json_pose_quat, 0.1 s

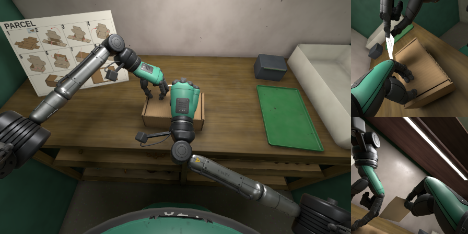R 475 13 197, 92 -1 -40, 40 -2 92, 0, tips 14 42 123, 17 50 125, 7 45 62, -10 42 56, -22 42 51. L 521 106 95, 1 -3 -100, 2 100 -3, 24, tips 16 -28 124, 23 -66 126, 6 -66 125, -10 -40 66, -21 -39 60. Base. Head 3 50. Camera 106 4 540, 58 4 -81, 6 -100 0
{"right": {"position": [0.475, 0.013, 0.197], "rotation": [0.388, 0.599, 0.585, 0.386], "gripper": 0.000, "thumb": [0.014, 0.042, 0.123], "index": [0.017, 0.050, 0.125], "middle": [0.007, 0.045, 0.062], "ring": [-0.010, 0.042, 0.056], "little": [-0.022, 0.042, 0.051]}, "left": {"position": [0.521, 0.106, 0.095], "rotation": [0.007, 0.011, 1.000, -0.014], "gripper": 0.024, "thumb": [0.016, -0.028, 0.124], "index": [0.023, -0.066, 0.126], "middle": [0.006, -0.066, 0.125], "ring": [-0.010, -0.040, 0.066], "little": [-0.021, -0.039, 0.060]}, "base": [0.000, 0.000, 0.000], "head": [0.056, 0.879]}

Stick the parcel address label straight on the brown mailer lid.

{"right": {"position": [0.476, 0.013, 0.196], "rotation": [0.387, 0.599, 0.585, 0.385], "thumb": [0.018, 0.067, 0.112], "index": [0.023, 0.024, 0.111], "ring": [-0.010, 0.043, 0.056], "little": [-0.021, 0.042, 0.051]}, "left": {"position": [0.521, 0.109, 0.095], "rotation": [0.003, 0.002, 1.000, -0.015], "gripper": 0.030, "thumb": [0.015, -0.021, 0.125]}}
